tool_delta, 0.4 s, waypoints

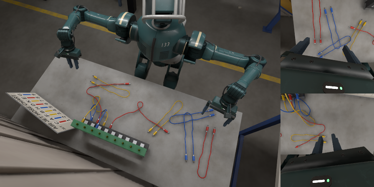R -434 901 586, -7 94 -33, -98 0 21, 28. L 356 897 252, -18 93 -31, -84 1 54, 110. Base. Camera 1935, -3 91 40, 100 3 0

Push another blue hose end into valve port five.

R500500500 L494501505505500488460 B500500500
